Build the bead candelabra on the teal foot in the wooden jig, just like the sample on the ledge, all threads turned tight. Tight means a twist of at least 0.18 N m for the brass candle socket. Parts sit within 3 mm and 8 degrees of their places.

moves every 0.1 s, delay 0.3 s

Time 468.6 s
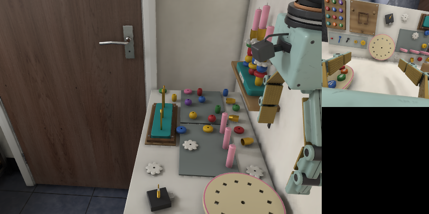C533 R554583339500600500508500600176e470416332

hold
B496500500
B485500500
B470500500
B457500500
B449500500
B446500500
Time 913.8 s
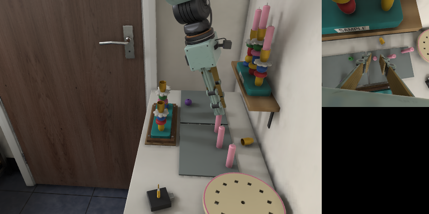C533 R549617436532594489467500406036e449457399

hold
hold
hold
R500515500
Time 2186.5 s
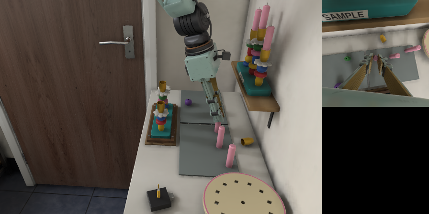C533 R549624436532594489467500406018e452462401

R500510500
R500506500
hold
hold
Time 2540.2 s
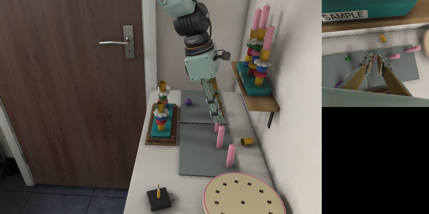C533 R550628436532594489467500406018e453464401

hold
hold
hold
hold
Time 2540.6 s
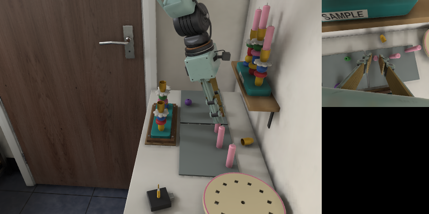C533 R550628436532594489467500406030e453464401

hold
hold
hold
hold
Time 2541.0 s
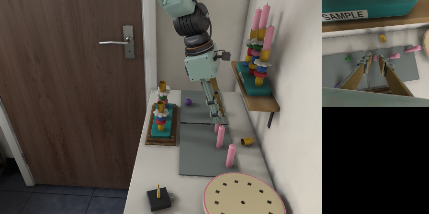C533 R550628436532594489467500406030e453464401

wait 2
R500483500
R500468500500500500506
R499466499
R500480500
R500492500
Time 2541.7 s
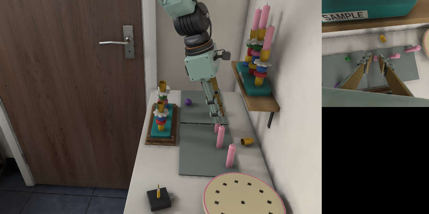C533 R550624436533594489467500406030e451460400

hold
hold
R500501500
hold
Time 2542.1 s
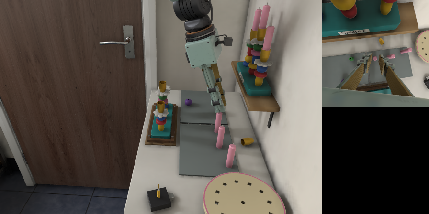C533 R549615436532594489467500406036e449456399

hold
hold
R500515500
R500530500
R501533500
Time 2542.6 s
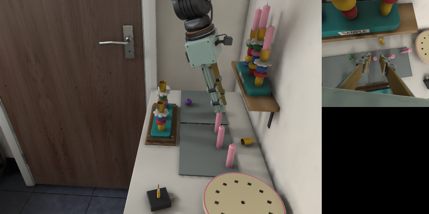C533 R549616436532594489467500406036e449456399

R500522500
R500510500
hold
hold
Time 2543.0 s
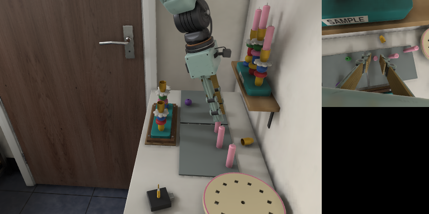C533 R550627436532594488467500406036e452463401

R500499500500500500478
hold
hold
hold
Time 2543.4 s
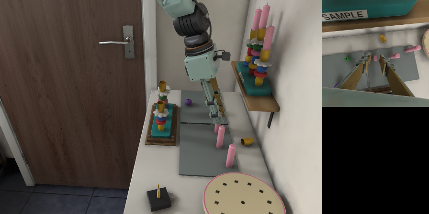C533 R550628436532594489467500406036e453464401

hold
hold
R500500500500500500493
R500500500500500500504
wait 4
R500491500
R500484500
R499490500
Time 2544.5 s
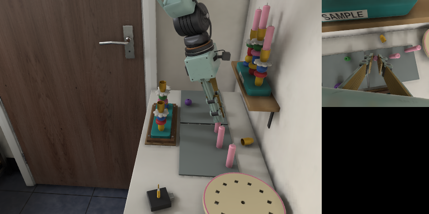C533 R550628436532594488467500406018e453464401

R500504500
R501511500
R501510500
hold
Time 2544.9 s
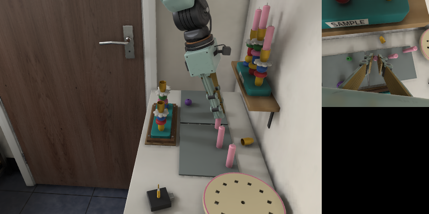C533 R549625436532594488467500406018e452462401

R500503500
hold
hold
R500500500500500500511
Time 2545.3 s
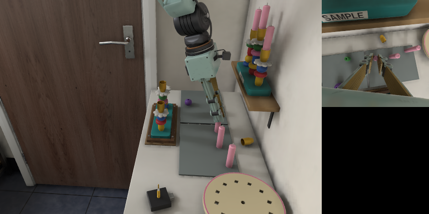C533 R550628436532594488467500406018e453464401

hold
hold
hold
hold
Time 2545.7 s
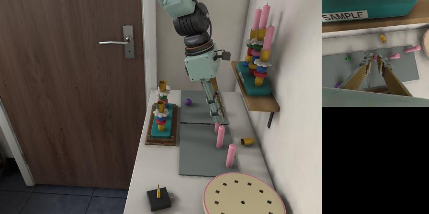C533 R550628436532594489467500406029e453464401

hold
R500483500
R500468500500500500506
R499467500
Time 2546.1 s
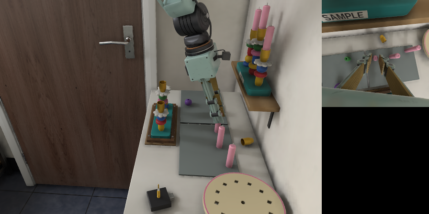C533 R550627436532594488467500406030e453464401

R500481500500500501500
R500493500
hold
hold
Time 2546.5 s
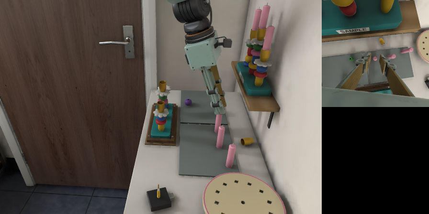C533 R549617436532594489467500406036e449457399

hold
hold
hold
R500515500
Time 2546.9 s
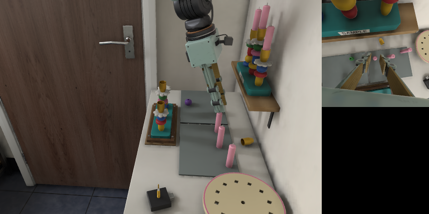C533 R549616436532594489467500406036e449457399

R500530500
R501533500
R500522500
R500509500
hold
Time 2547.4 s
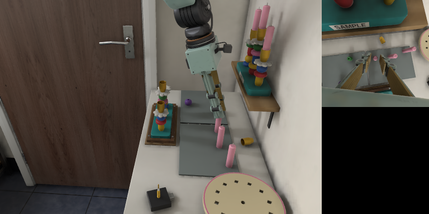C533 R550626436532594488466500406036e452463401

R499501500
R499500500500500500478
hold
hold
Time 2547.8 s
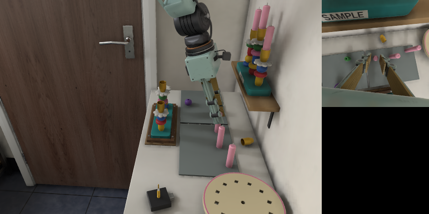C533 R550628436532594489467500406036e453464401

hold
hold
hold
R500500500500500500493
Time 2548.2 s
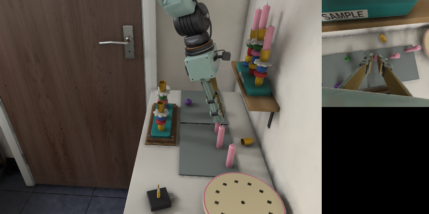C533 R549628436532594488467500406018e453464401

R500500500500500500504
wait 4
R500491500
R500484500
R500490500
R500504500
R500511500
R500509500
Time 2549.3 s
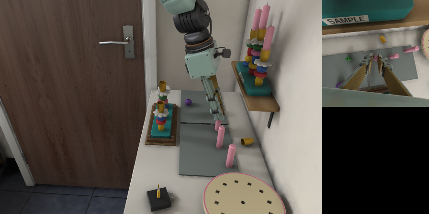C533 R549624436532594489467500406018e452461400

R500506501
R500503500
R500500500
hold
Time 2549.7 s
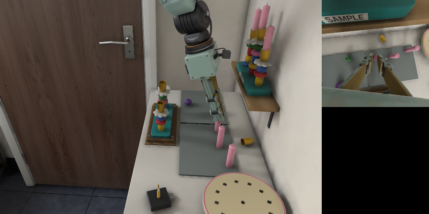C533 R549628436532594488467500406018e453464401

R500501500500500500511
hold
hold
hold
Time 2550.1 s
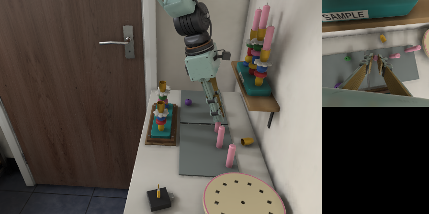C533 R549628436532594488467500406018e453464401

hold
hold
hold
R500483500
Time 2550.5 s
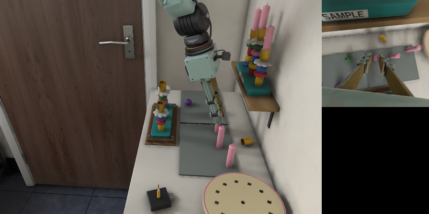C533 R549628436532594488467500406030e453464401

R500467500500500500506
R499466500
R500480500
hold
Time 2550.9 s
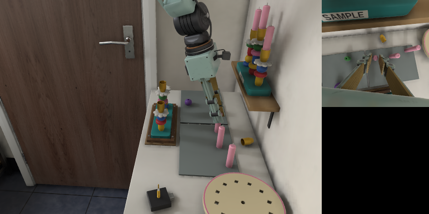C533 R550624436532594488467500406030e450460400

R501497500
R501500500
hold
hold
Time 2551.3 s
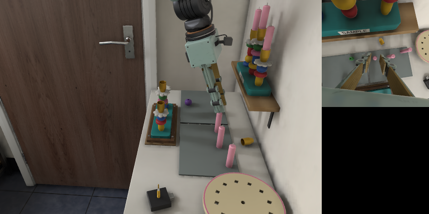C533 R549616436532594489467500406036e449456399

hold
R500515500
R500530501
R501533501
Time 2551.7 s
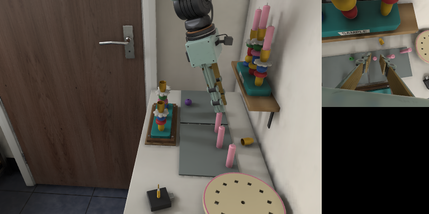C533 R549616436532594488467500406036e449457399

R500522500
R500510500
hold
hold
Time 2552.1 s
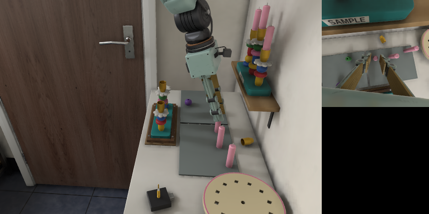C533 R550627436532594488467499406036e453464401

R499499500501500500478
hold
R500500499500500500500
hold
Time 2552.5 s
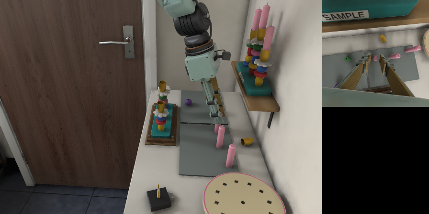C533 R550628436532594489467500406035e453464401

hold
hold
R500500500500500500493
R500500500500500500504
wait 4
R500491500
R500484500
R499490500
